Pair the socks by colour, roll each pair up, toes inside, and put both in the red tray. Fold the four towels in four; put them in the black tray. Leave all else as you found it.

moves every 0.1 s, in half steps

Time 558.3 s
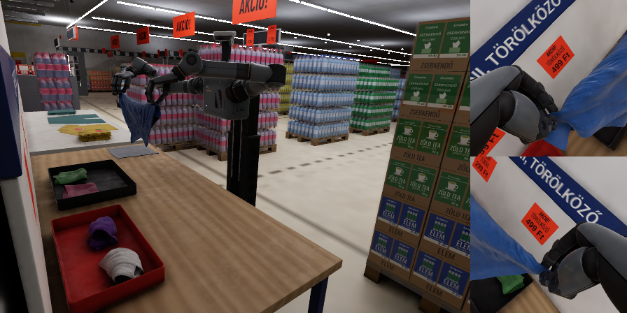C517 R344532631484594470457466416000t518543622i524557624m506556624r487552621e381530748 L418532537475597494594526522000t517458621i525441624m506443624r487446621e541503560

hold
hold
hold
hold
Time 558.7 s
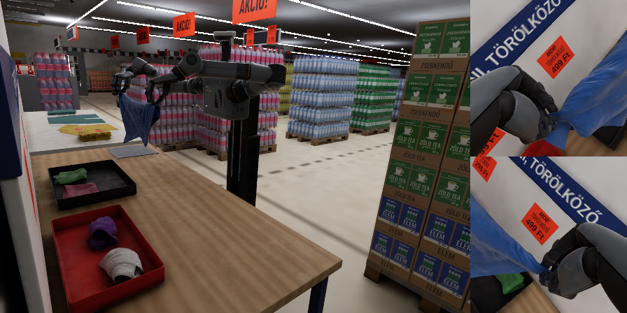C517 R344532631484594470457466416000t518543622i524557624m506556624r487552621e381530748 L418532537475597494594526522000t517458621i525441624m506443624r487446621e541503560

hold
hold
hold
hold
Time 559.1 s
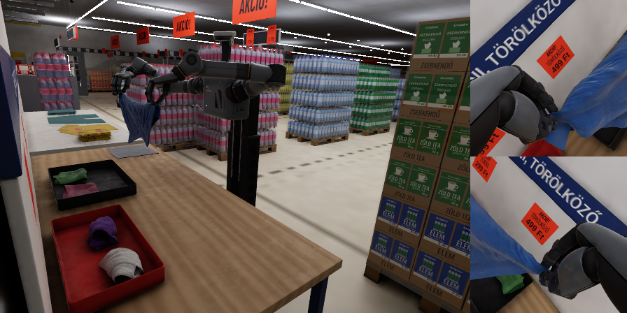C517 R344532631484594470457466416000t518543622i524557624m506556624r487552621e381530748 L418532537475597494594526522000t517458621i525441624m506443624r487446621e541503560

hold
hold
hold
hold
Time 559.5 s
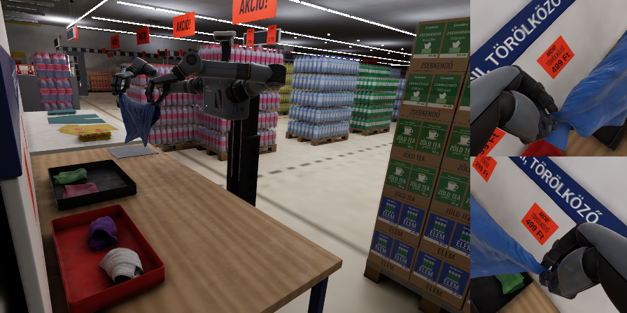C517 R344532631484594470457466416000t518543622i524557624m506556624r487552621e381530748 L418532537475597494594526522000t517458621i525441624m506443624r487446621e541503560

hold
hold
hold
hold
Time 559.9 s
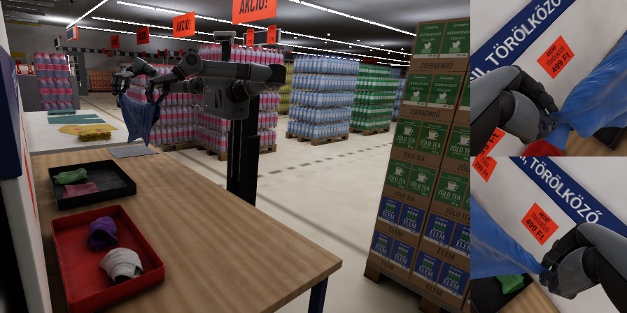C517 R344532631484594470457466416000t518543622i524557624m506556624r487552621e381530748 L418532537475597494594526522000t517458621i525441624m506443624r487446621e541503560

hold
hold
hold
hold
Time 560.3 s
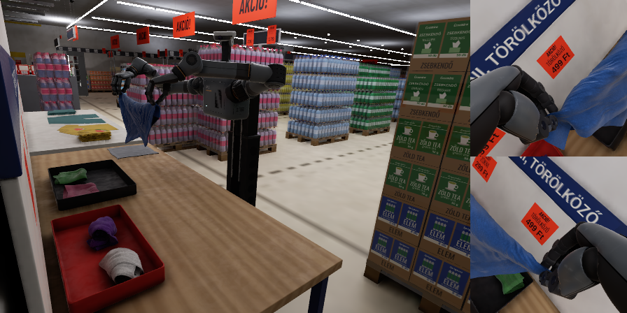C517 R344532631484594470457466416000t518543622i524557624m506556624r487552621e381530748 L418532537475597494594526522000t517458621i525441624m506443624r487446621e541503560

hold
hold
hold
hold
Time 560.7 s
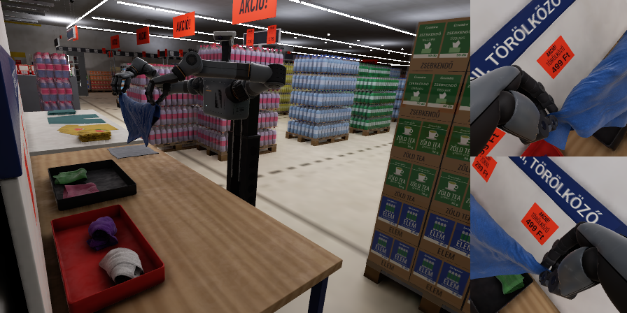C517 R344532631484594470457466416000t518543622i524557624m506556624r487552621e381530748 L418532537475597494594526522000t517458621i525441624m506443624r487446621e541503560

R500534498 L500534498500500498500
R498568498 L498570498501500496500
R497582495502500498500 L494582499501500494500
R497578495 L495576497501500494500
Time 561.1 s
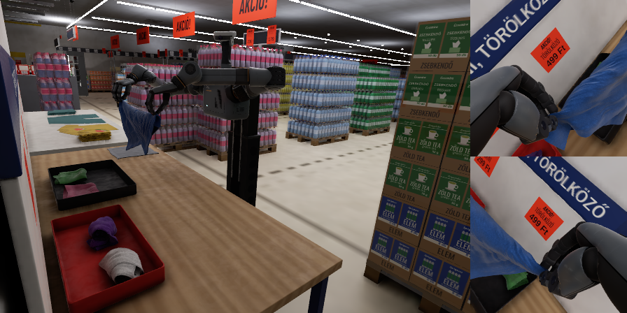C517 R344544630485594470457467416000t518543622i524557624m506556624r487552621e382535749 L417544537478597495595523522000t517458621i525441624m506443624r487446621e540506559

R498576498 L498574498501500494500e491516492
R500572498502500498500 L500572500501500494500e489516492
R502566500 L500566502501500496500e489518492
R500564500502500498500 L500566500501500496500
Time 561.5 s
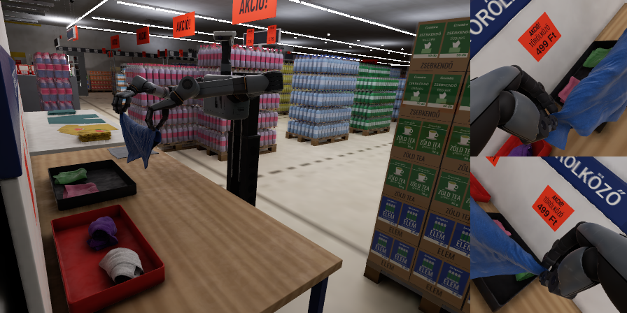C517 R344560629486595472457468416000t518543622i524557624m506556624r487552621e384541749 L417560536482598496596519522000t517458621i525441624m506443624r487446621e538510557

R500564500504500499500 L500564498501500494500
R500562500504500499500 L498562500501500494500
R500560500505500497500 L500560500501500494500
R500558500505500497500 L500558502501500494500
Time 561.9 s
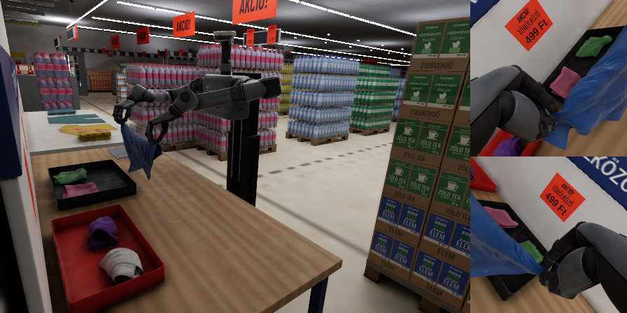C517 R344574629487596475456472415000t518543622i524557624m506556624r487552621e386547748 L417574536486599497596514523000t517458621i525441624m506443624r487446621e535515555

R500554500504500499500 L500554500501500494500
R500552500507500497500 L500552500501500494500
R500548500507500497500 L500548500501500496500
R500544500505500497500 L500544500501500496500
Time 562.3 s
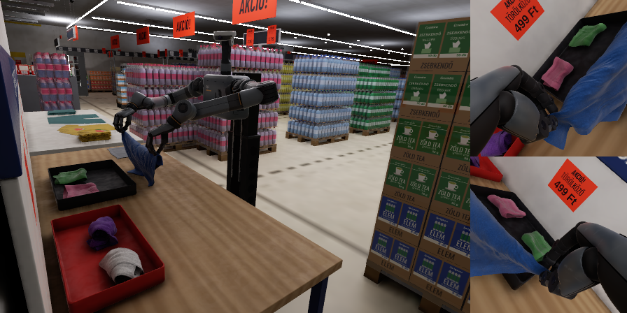C517 R344585629489597479456476413000t518543622i524557624m506556624r487552621e386551747 L417586536490599498597510523000t517458621i525441624m506443624r487446621e532521554

R504538503505500497500 L504538503501500494500
R507534506505500497500 L507534506501500494500
R511530508505500497500 L512530509499500494500
R516528511505500497500 L516528513501500494500
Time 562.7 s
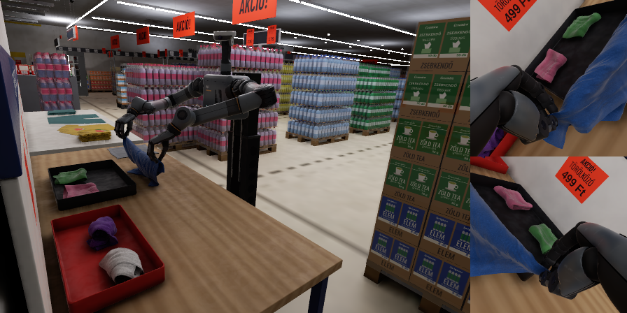C517 R345593630492598483455481413000t518543622i524557624m506556624r487552621e387554746 L418594537495600498597505523000t517458621i525441624m506443624r487446621e531524554

R521526515504500499500 L519526518501500494500
R523524519506500499500 L523524519501500494500
R525524519505500497500 L525524519501500496500
R527524520505500497500 L527524520501500496500
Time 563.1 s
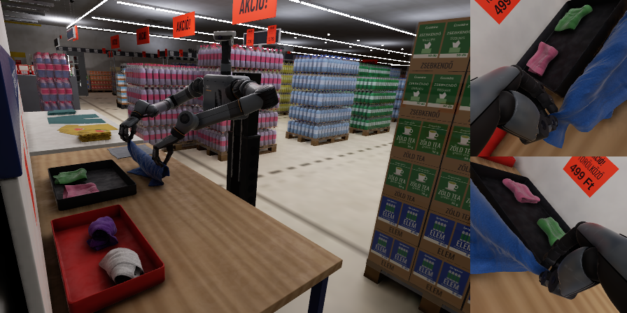C517 R350599634493599486455485412000t518543622i524557624m506556624r487552621e390555749 L423599541498600499597502523000t517458621i525441624m506443624r487446621e533525554

R527522520 L527524520
R525522519 L525522519500500498500
R523524519 L525524519e513492505
R525524519e512498519 L525524519e513496505
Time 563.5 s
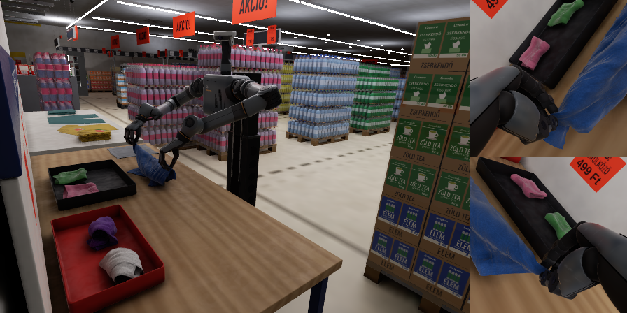C517 R355604638494599488455486412000t518543622i524557624m506556624r487552621e393556753 L429605545500600500597500523000t517458621i525441624m506443624r487446621e536524555

R525524519e514498519 L525522519
R527524520 L527524520
R529522520 L526522522
R526522522 L526522522
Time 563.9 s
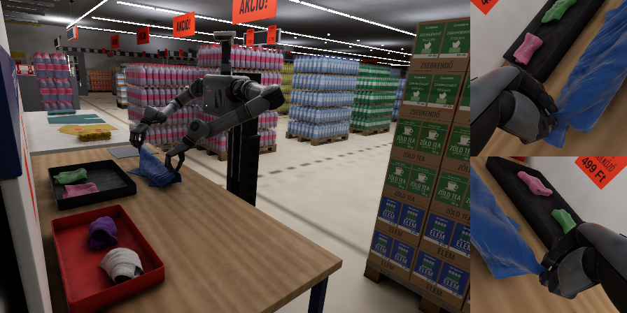C517 R361610643494599487455486412000t518543622i524557624m506556624r487552621e397556757 L434610550500600500597500523000t517458621i525441624m506443624r487446621e540525557

R526522522 L527522520
R525522519 L527522520
R525520519 L525522519
R523520517 L523520519
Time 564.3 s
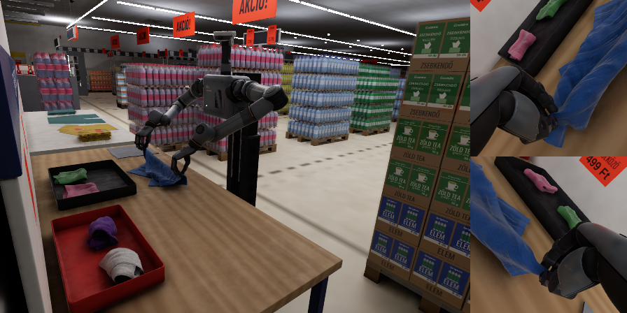C517 R367614647493599487455486412000t518543622i524557624m506556624r487552621e402557762 L440615554500600500597500523000t517458621i525441624m506443624r487446621e543526559

R521520517 L523520519
R521520517 L521518517
R521518517 L520518514
R520518514 L520518514
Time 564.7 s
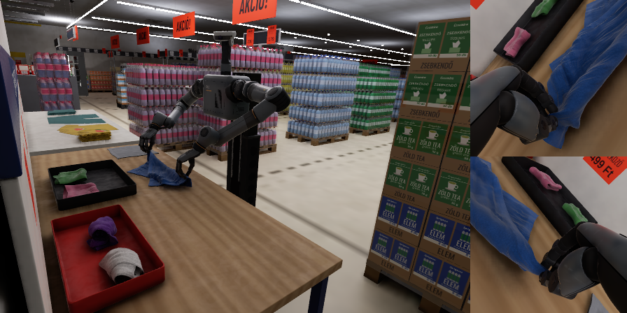C517 R371619651493599487455486412000t518543622i524557624m506556624r487552621e407559764 L444619558500600500597500523000t517458621i525441624m506443624r487446621e546527560

R518516514 L520518514
R518516514 L518516514
R518516514 L516516513
R516514511 L514514513
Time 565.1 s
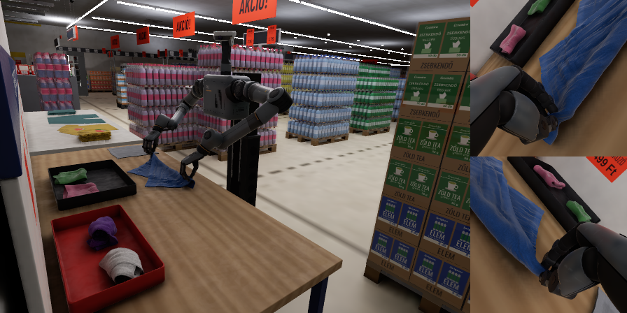C517 R375622654493599487455486412000t518543622i524557624m506556624r487552621e411560767 L448622561500600500597500523000t517458621i525441624m506443624r487446621e549528561

R509508508 L509508508
L504502503
hold
hold
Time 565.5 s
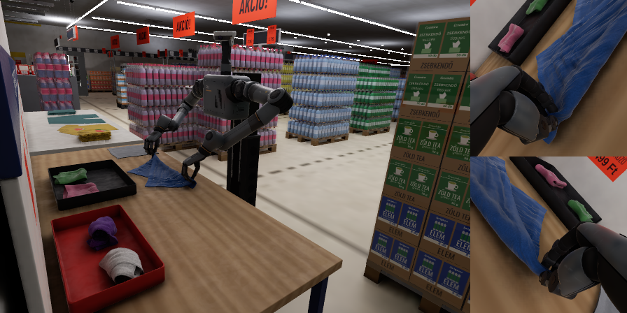C517 R376623655494599487455486412000t518543622i524557624m506556624r487552621e412560767 L449624562500600500597500523000t517458621i525441624m506443624r487446621e549529562

hold
R500500500
R500502500
hold
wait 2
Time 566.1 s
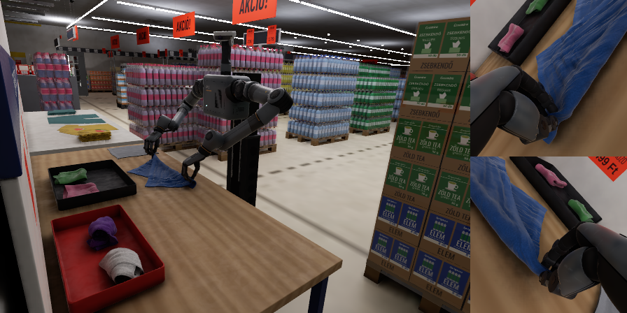C517 R376624655494599488455486412000t518543622i524557624m506556624r487552621e412560767 L449624562500600500597500523000t517458621i525441624m506443624r487446621e549529562

L500504500t501492497
L500506500t501493498i499507498m500502499
L500506500t501496499i500505499m500501500r500498500
Lt500504501i500500499m500498500r499495500
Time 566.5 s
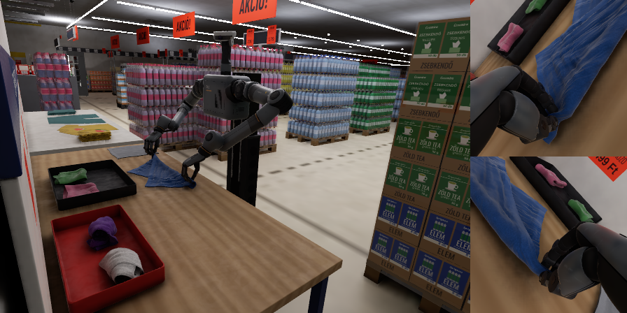C517 R376624655494599488455486412000t518543622i524557624m506556624r487552621e412560767 L449625561500600500597500523000t517459622i525442624m506443624r487445621e549530562

L502502500t500510502i500496500m500494501r499491500
Lt500511502i500495501m500494501r499492500
L500500500t500509501i500495501
Lt500504500i500498500
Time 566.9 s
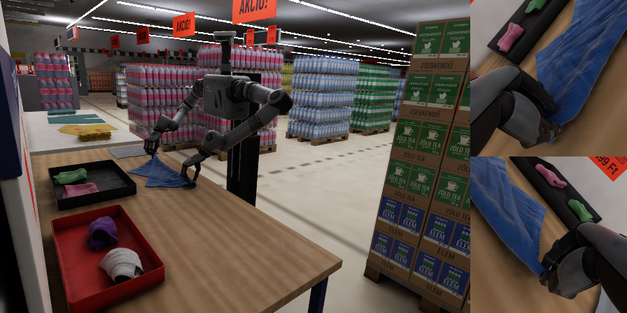C517 R376624655494599488455486412000t518543622i524557624m506556624r487552621e412560767 L449625561500600500597500523016t517470624i525437625m506437625r486437621e549530562

hold
Lt500502500i500498500m500498500r500498500
Lt500503500i500497500m500497499r500497500
hold
Lm500499500
